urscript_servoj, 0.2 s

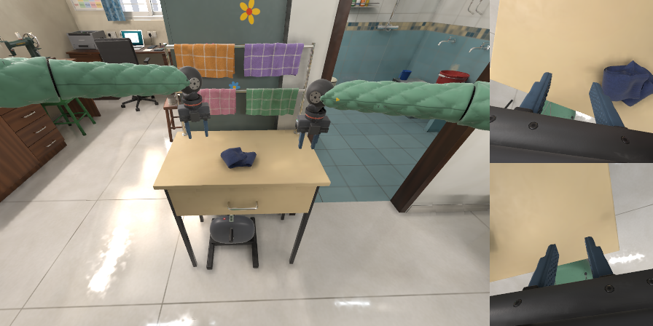R joints 100 48 -104 102 -86 80 -125, 801 -244 912, 2 1 -100, -4 -100 -1, 39. L joints 105 39 -109 95 100 -80 67, 839 189 940, -1 0 -100, 25 -97 0, 55. Torso joints 590. Base. Head 0 39. Camera 151 0 1359, 77 0 -64, 0 -100 0
servoj([1.7426, 0.8299, -1.8222, 1.7734, -1.4965, 1.4028, -2.1753]) # right
rq_move(166) # right
servoj([1.8275, 0.6846, -1.9035, 1.6516, 1.7533, -1.3885, 1.1698]) # left
rq_move(128) # left
set_torso([0.590])
set_base([0.000, 0.000, 0.0000])
set_head([0.0016, 0.6804])

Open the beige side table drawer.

servoj([1.7445, 0.8491, -1.8211, 1.8489, -1.5378, 1.3730, -2.0107]) # right
servoj([1.8179, 0.6788, -1.8919, 1.6501, 1.7474, -1.3947, 1.0610]) # left
rq_move(121) # left
set_base([0.000, 0.000, 0.0001])
